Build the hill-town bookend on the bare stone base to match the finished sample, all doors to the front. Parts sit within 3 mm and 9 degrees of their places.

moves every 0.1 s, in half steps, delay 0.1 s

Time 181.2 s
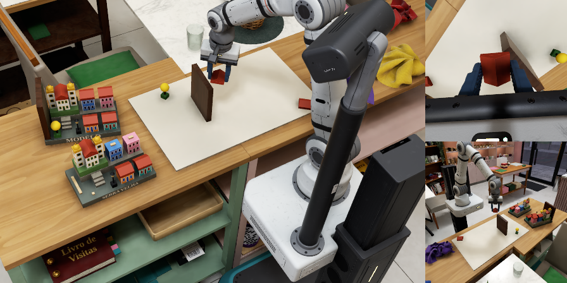C550 R509809571500600501403500524041e562696517

R409502441500528500500
R407508442499528501500
R409512444499528501500
R410514442499528501500
R409516441500528503500
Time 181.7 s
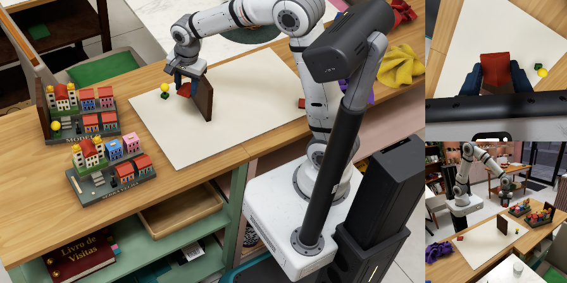C550 R485810555501600500412500548041e549700514

R409518441501528501500
R410518442500528500500
R410520442499528501500
R412522444499528501500
R412526444499528501500
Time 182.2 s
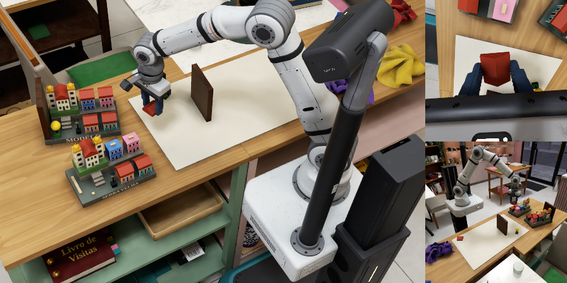C550 R460815539500600500428500569041e533708511

R412530444499528501500
R417534447501526501500
R428536453501522501500
R448536464499516501500
R471534481499510501500
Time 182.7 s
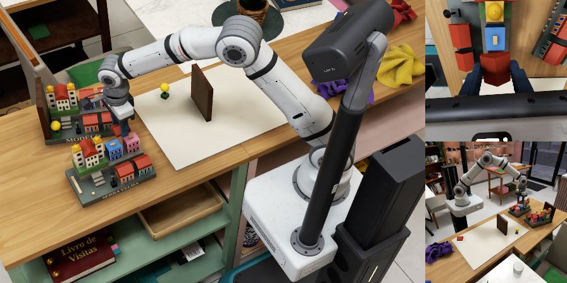C550 R439824526500600501445500584041e518720507

R487524493
hold
hold
hold
hold
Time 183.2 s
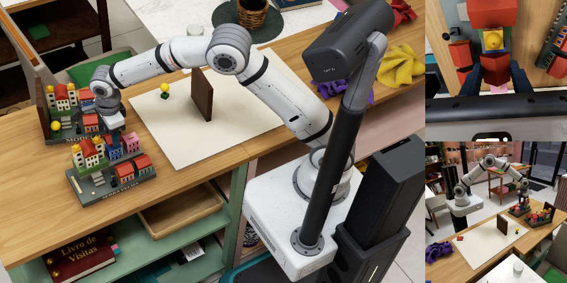C550 R436828524500600500448500585041e516722507

R500510500
R499518499
R499524499501502499500
R500522500
R500518500500500500500
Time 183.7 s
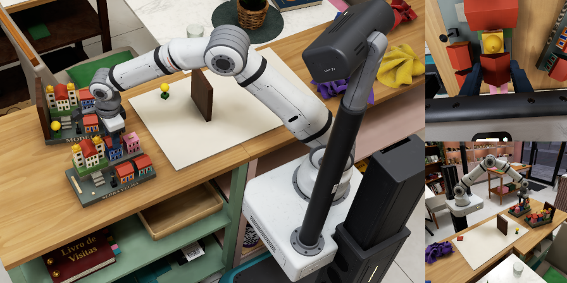C550 R436832524500600501449500586041e514725507

R501512501
R500508500
R500508500
hold
hold
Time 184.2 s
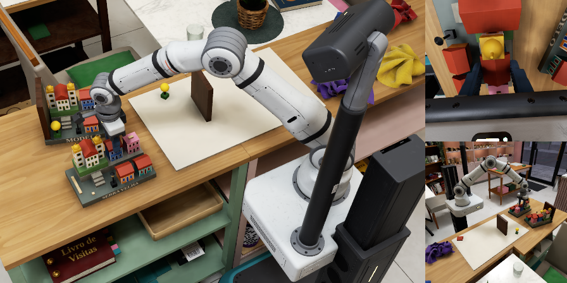C550 R436834524500600500448500586041e513725507

R500502500500500500516
hold
R500500500
R503494500
R508476503
